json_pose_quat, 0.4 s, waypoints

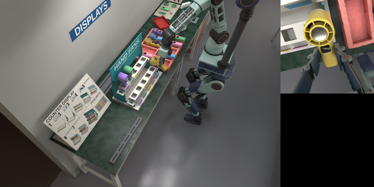R 330 352 139, 10 -2 -100, 0 -100 2, 34. Base. Camera -24 1387 1266, 27 -52 -81, -89 -45 0
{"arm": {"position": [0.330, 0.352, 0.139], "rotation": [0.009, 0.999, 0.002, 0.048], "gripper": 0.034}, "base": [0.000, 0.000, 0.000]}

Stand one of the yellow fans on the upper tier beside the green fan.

{"arm": {"position": [0.346, 0.438, 0.170], "rotation": [0.009, 0.963, -0.004, 0.270], "gripper": 0.024}}
